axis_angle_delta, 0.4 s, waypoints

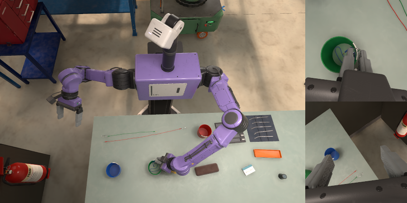R 299 -485 401, 64 -24 -73, -41 -91 -7, 94. L 475 -56 100, -20 -52 -83, -86 50 -11, 13. Base. Camera 574 -92 1208, -40 1 -91, 3 100 0

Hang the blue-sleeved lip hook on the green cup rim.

right position: 0.0 0.0 0.0
left position: -0.1 0.0 -2.1; gripper: 1.1
base: 0.0 0.0 0.0
